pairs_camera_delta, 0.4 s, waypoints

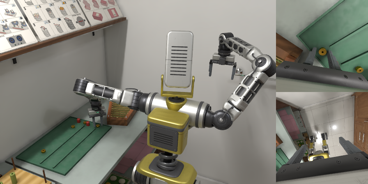R 467 -92 1435, 1 91 42, 90 18 -41, 110. L -272 219 1740, 1 90 43, -95 14 -29, 38. Base. Camera 960, -1 -91 -42

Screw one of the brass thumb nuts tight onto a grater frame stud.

R: position x=+0 y=+0 z=+0 | L: position x=+0 y=+2 z=+1 rotation rx=+0.0 ry=+0.0 rz=+0.1 grip=-38 | base forward=+0 left=+0 turn_left=+0.0
